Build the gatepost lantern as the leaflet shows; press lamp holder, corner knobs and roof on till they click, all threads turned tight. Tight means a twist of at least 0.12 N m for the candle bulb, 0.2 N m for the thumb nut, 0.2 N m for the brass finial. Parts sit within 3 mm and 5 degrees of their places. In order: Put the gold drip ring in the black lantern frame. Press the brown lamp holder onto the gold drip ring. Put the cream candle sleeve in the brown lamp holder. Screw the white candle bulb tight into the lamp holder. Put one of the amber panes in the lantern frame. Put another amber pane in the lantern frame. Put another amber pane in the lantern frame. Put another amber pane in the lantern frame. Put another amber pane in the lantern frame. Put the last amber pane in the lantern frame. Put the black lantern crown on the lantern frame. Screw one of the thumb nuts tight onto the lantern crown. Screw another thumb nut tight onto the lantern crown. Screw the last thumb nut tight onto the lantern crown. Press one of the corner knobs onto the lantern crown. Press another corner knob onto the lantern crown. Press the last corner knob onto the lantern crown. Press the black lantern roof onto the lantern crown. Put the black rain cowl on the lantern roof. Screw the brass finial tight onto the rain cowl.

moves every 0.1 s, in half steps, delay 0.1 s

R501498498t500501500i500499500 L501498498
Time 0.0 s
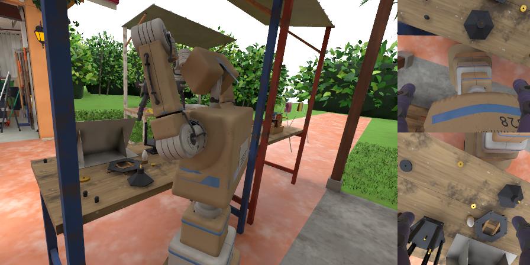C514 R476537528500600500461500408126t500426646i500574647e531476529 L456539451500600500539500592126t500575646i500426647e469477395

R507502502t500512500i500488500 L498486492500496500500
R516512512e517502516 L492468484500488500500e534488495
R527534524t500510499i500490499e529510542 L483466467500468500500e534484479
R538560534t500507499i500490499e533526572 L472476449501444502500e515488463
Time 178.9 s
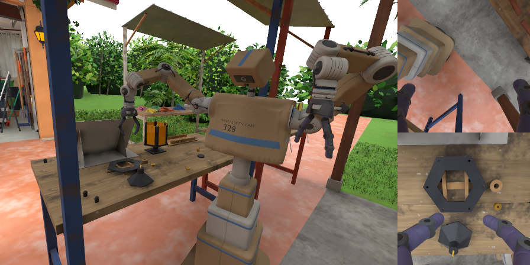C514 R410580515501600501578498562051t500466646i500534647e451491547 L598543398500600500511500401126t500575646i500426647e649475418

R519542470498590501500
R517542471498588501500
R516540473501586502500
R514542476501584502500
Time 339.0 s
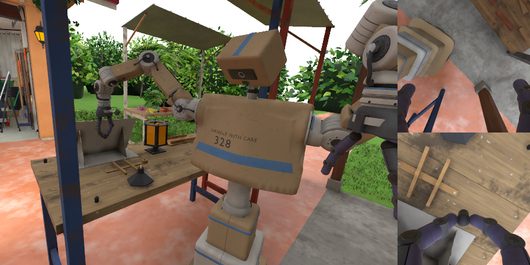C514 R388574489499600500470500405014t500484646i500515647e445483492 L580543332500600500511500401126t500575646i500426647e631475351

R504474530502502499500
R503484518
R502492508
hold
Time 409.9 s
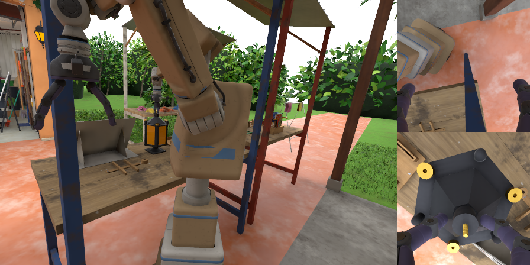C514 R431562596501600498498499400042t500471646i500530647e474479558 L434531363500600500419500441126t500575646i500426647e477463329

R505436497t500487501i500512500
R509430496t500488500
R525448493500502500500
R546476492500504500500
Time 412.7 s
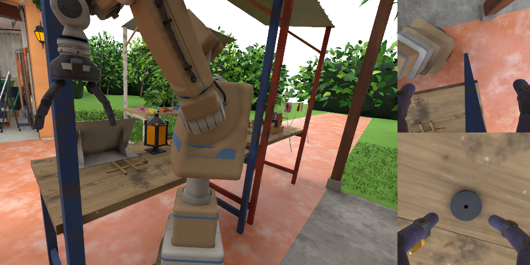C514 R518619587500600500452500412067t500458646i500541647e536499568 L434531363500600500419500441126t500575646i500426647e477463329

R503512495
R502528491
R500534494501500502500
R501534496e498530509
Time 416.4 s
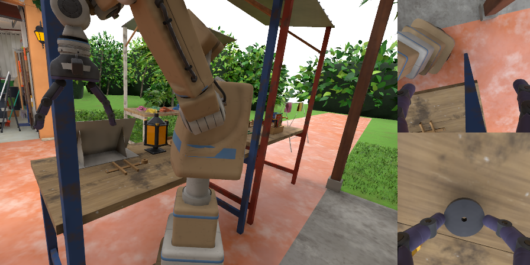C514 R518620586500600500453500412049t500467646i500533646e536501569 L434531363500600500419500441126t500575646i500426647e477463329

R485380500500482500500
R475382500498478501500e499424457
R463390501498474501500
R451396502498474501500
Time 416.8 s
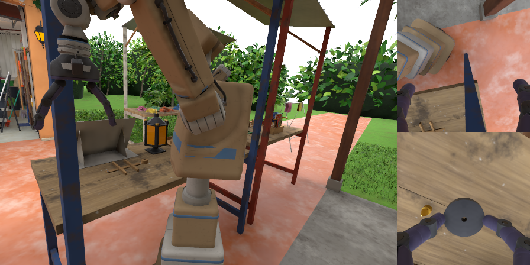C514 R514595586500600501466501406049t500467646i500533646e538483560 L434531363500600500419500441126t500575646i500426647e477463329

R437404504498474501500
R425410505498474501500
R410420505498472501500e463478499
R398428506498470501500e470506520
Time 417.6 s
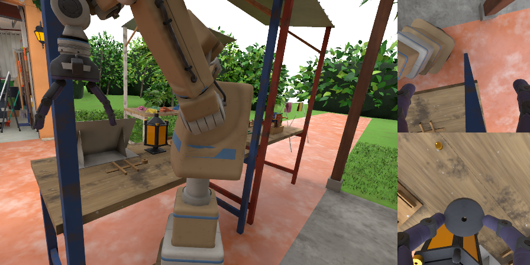C514 R476561589500600500506500400049t500467646i500533646e523474559 L434531363500600500419500441126t500575646i500426647e477463329

R390438506501472502500e395474492
R392438505501472502500
R392436507499470502500
R393440509499472502500
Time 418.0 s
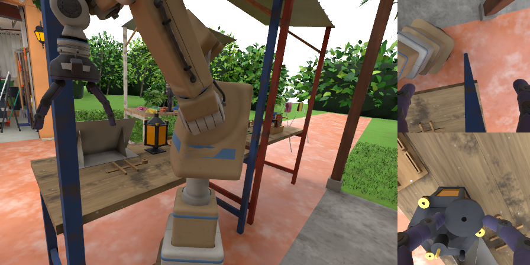C514 R452548590501600500527500404049t500467646i500533646e500468558 L434531363500600500419500441126t500575646i500426647e477463329

R399450508501478502500
R406462506501482502500
R427488505501488502500
R448510505501494502500e442538499
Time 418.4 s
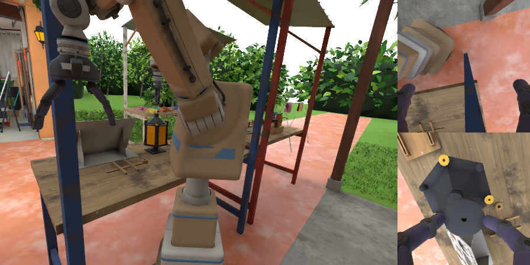C514 R430539592501600499542499409049t500467646i500533646e474469549 L434531363500600500419500441126t500575646i500426647e477463329

R472522503e471530509
R492524502e495516512
R502514499e502508508
Re501504504
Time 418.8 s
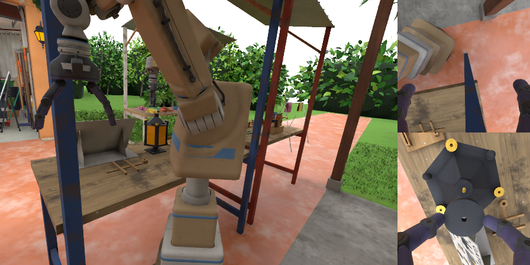C514 R424544593501600499544499410049t500467646i500533646e467474549 L434531363500600500419500441126t500575646i500426647e477463329

hold
R501494498501500502500
R501496498
hold
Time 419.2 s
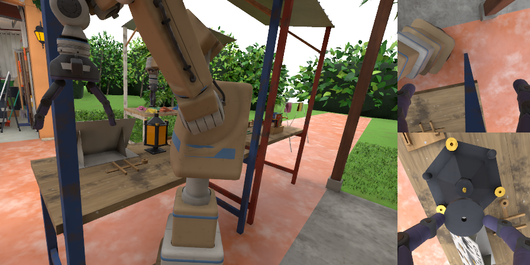C514 R424544593500600499544500410049t500467646i500533646e467474550 L434531363500600500419500441126t500575646i500426647e477463329

R506498498
R519506503502500499500
R531516508
R534522512502500499500
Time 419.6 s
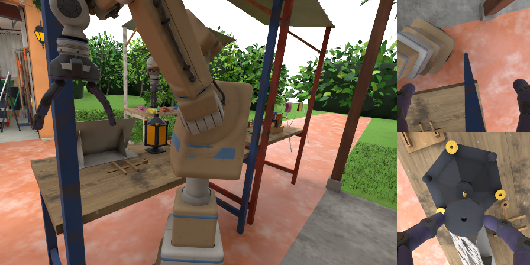C514 R426546593500600500544500410049t500467646i500533646e469474551 L434531363500600500419500441126t500575646i500426647e477463329

R529526509
R517526504502500499500
R506518500
R501508498
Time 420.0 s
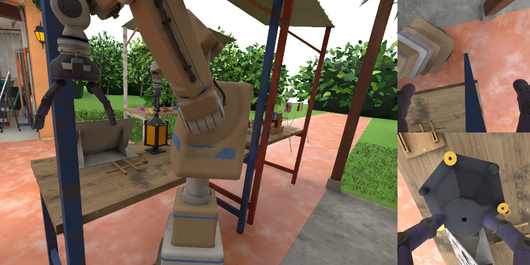C514 R431552596500600501544501410049t500467646i500533646e474475555 L434531363500600500419500441126t500575646i500426647e477463329

R503500497
hold
hold
hold
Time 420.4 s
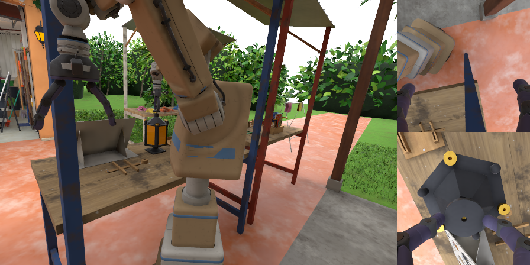C514 R431553596500600501544501410049t500467646i500533646e475475556 L434531363500600500419500441126t500575646i500426647e477463329

hold
R501506498
R501514498
R503514497
R503510497t500508498i500488498
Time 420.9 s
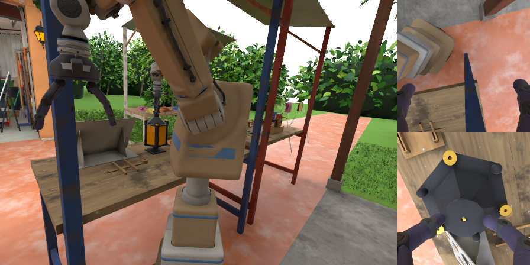C514 R430555596500600501544501410049t500467646i500533646e475476557 L434531363500600500419500441126t500575646i500426647e477463329

R503504497t500503500i500496500
Rt500499500i500501500
Rt500497500i500503500
Rt500495500i500505500
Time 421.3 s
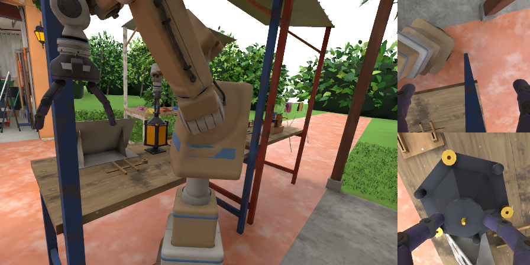C514 R431556596500600501544501410051t500466646i500534646e475477558 L434531363500600500419500441126t500575646i500426647e477463329

Rt500495500i500505500
Ri500503500
hold
hold
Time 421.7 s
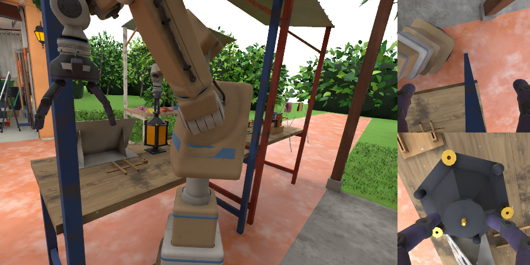C514 R431557596500600501544501410062t500460646i500539646e475477558 L434531363500600500419500441126t500575646i500426647e477463329

hold
R501472498t500512500i500488500
R506450498
R518448499500498500500t500508500i500493500
R536460503500496500500t500504499i500494499
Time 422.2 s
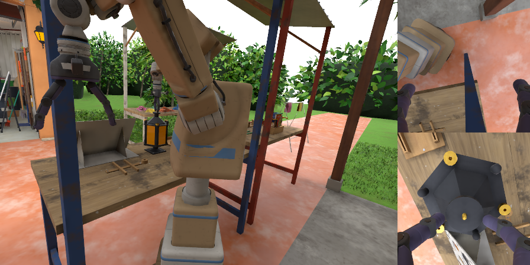C514 R431552596500600501544501410045t500469646i500531647e475475556 L434531363500600500419500441126t500575646i500426647e477463329

R561488511500490500500t500503500i500497500
R583518516500484500500t500503499i500496499
R598542518499478498500t500499500i500501500
R603556517499472498500t500503499i500495499
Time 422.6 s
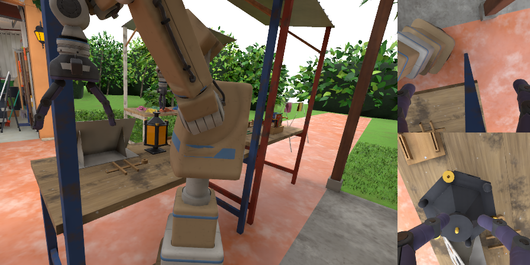C514 R442549598499600501550501413036t500474646i500526646e485471558 L434531363500600500419500441126t500575646i500426647e477463329

R602562517502468499500t500499501i500501501
R599560516502468499500t500503500i500496500
R601562515499468498500t500499501i500501501
R602560517499470498500
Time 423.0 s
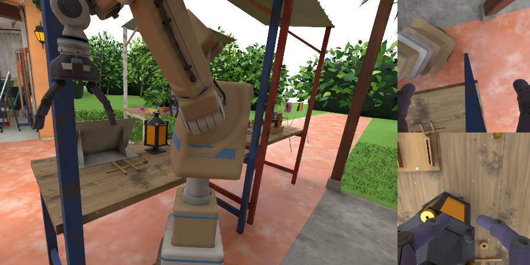C514 R464563603499600501568501427034t500474646i500525646e503475564 L434531363500600500419500441126t500575646i500426647e477463329

R602562519501468498500
R602564519502468499500i500501500
R602566517500468500500
R601568515500470500500
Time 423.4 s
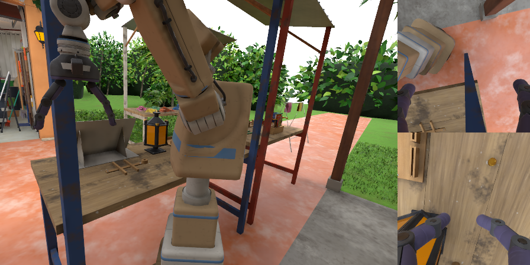C514 R485577608499600500584501445034t500474646i500525647e515480566 L434531363500600500419500441126t500575646i500426647e477463329

R595574517501470498500
R585578515501470498500
R569580511502474499500
R551576507502480499500
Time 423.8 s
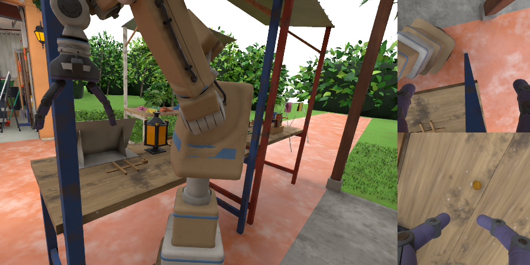C514 R505594612500600499594500465035t500474646i500525647e520487570 L434531363500600500419500441126t500575646i500426647e477463329

R534568504502486499500
R519556501502492499500
R508542500
R504528499
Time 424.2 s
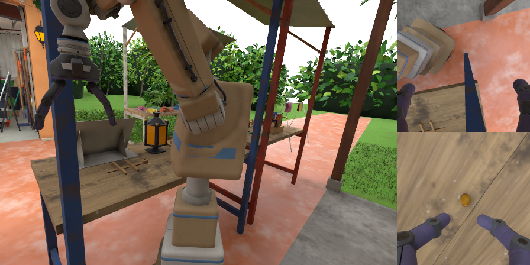C514 R512610613500600499597500476035t500474646i500525647e520498574 L434531363500600500419500441126t500575646i500426647e477463329

R502512499
hold
R501498498
hold
R501500498e506508500
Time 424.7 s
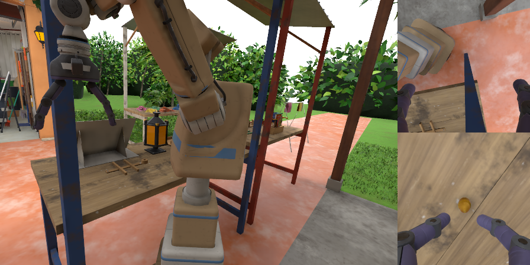C514 R513614614500600500597500476035t500474646i500525647e519501575 L434531363500600500419500441126t500575646i500426647e477463329

R503518497
R505540497
R503550497
R501550498
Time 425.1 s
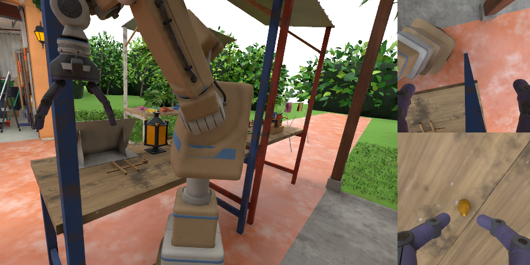C514 R513619613500600500597500476035t500474646i500525647e519505576 L434531363500600500419500441126t500575646i500426647e477463329

R501540498
R502526499
R502510499
R501502498
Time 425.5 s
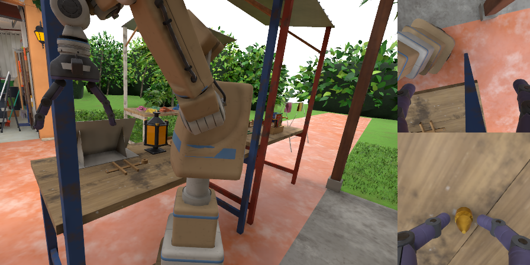C514 R513628614500600500597500476035t500474646i500525647e516512577 L434531363500600500419500441126t500575646i500426647e477464329

hold
R501496498
Rt500506500i500495500
hold
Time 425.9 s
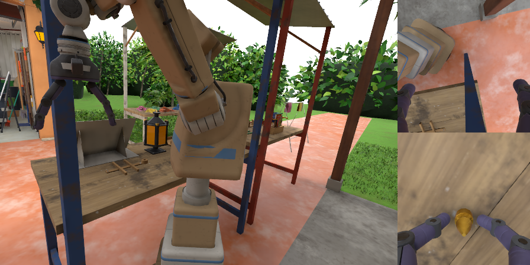C514 R513629613500600500597500476035t500474646i500525647e515512578 L434531363500600500419500441126t500575646i500426647e477464329

Rt500506500i500495500
Rt500506500i500495500
Rt500506500i500495500
Rt500501500i500499500
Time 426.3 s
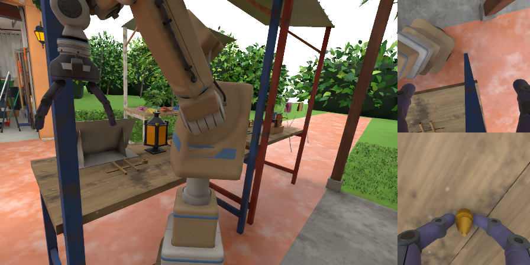C514 R513629613500600500597500476021t500481647i500520647e515512578 L434531363500600500419500441126t500575646i500426647e477464329

Rt500505497i500492497
Rt500510495i500485494
Rt500514494i500480492
R501494498
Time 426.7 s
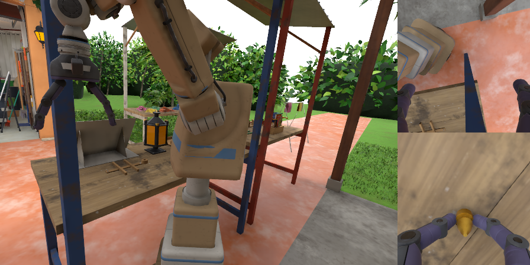C514 R513629613500600500597500476019t500483645i500518646e515512578 L434531363500600500419500441126t500575646i500426647e477464329

R501488498
R501468498
R497446497500498500500
R482420494500490500500
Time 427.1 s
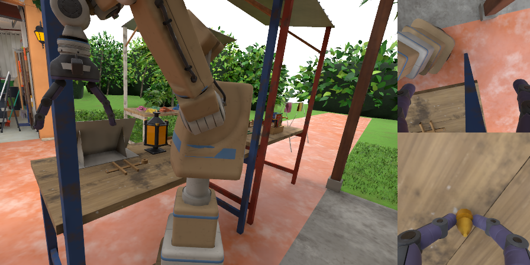C514 R513625613500600500597500477018t500483645i500518646e517510577 L434531363500600500419500441126t500575646i500426647e477464329

R462404489500478500500
R445400485498466501500
R430402483498454501500
R421408481498448501500e480444480
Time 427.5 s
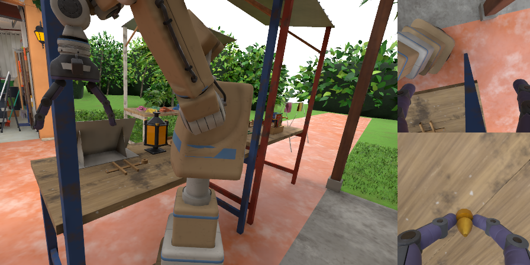C514 R503605611500600501600500496018t500483645i500518646e518495573 L434531363500600500419500441126t500575646i500426647e477463329

R418410478498446501500
R418410478498446501500
R418412478498446501500
R418414478498448501500
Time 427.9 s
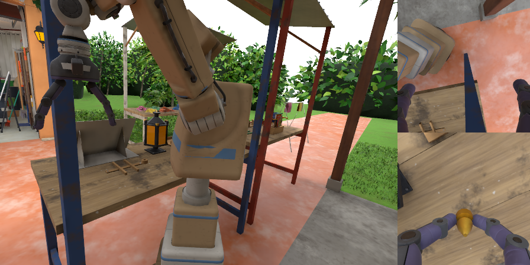C514 R486586607500600501594500535018t500483645i500518646e513483568 L434531363500600500419500441126t500575646i500426647e477464329

R418414480498448501500
R418412480500448500500
R418412480501448502500
R420414479498448501500
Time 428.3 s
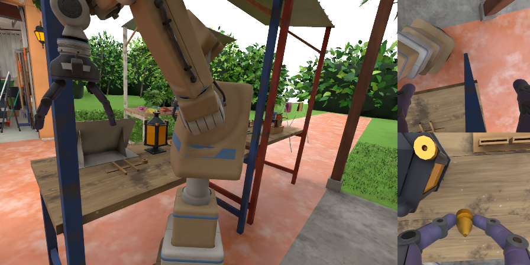C514 R467568602501600501573499569018t500483645i500518646e503472562 L434531363500600500419500441126t500575646i500426647e477464329

R421414481498448501500
R420414479498448501500
R427422480499454502500
R431432483501464502500
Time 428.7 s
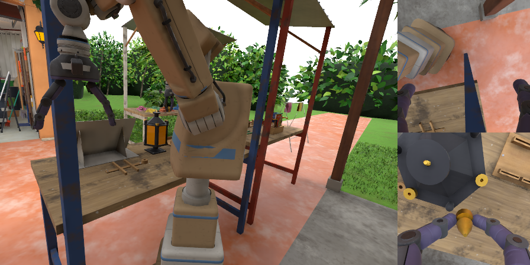C514 R450550598500600500541500591018t500483645i500518646e490465553 L434531363500600500419500441126t500575646i500426647e477463329

R440450485500476500500e453504485
R451476488500484500500e462514497
R462502489499492502500
R480516493
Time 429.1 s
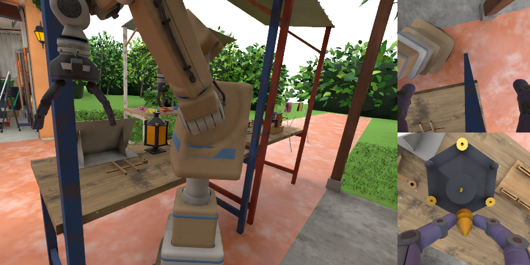C514 R437542595500600500525499597018t500483645i500518646e480465548 L434532363500600500419500441126t500575646i500426647e477463329

R495520497
R503512497
hold
hold
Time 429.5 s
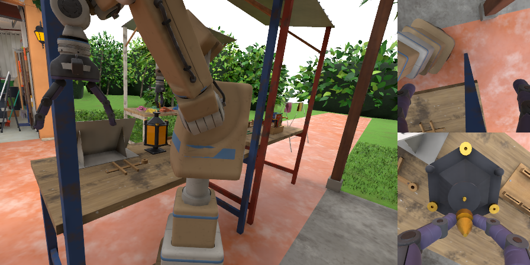C514 R435546595500600500525500597018t500483645i500518646e479467550 L434531363500600500419500441126t500575646i500426647e477463329

hold
R490506503502498499500
R481514505503498497500
R480522503
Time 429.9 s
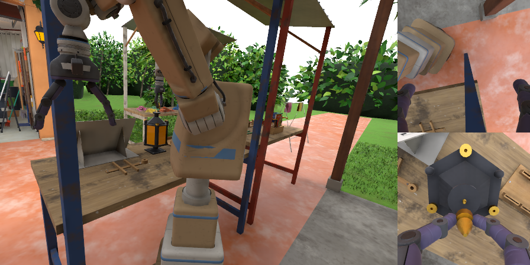C514 R434547595500600501524499597018t500483645i500518646e478468550 L434531363500600500419500441126t500575646i500426647e477463329

R488524501502500499500
R496522499
R501514498
R503504497
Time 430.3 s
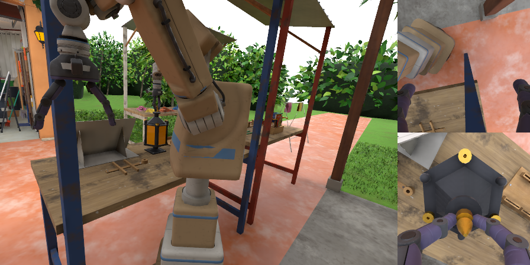C514 R431553596501600501524498597018t500483645i500518646e474471551 L434531363500600500419500441126t500575646i500426647e477463329

hold
hold
R502502499500548500500
R502502499500596500500
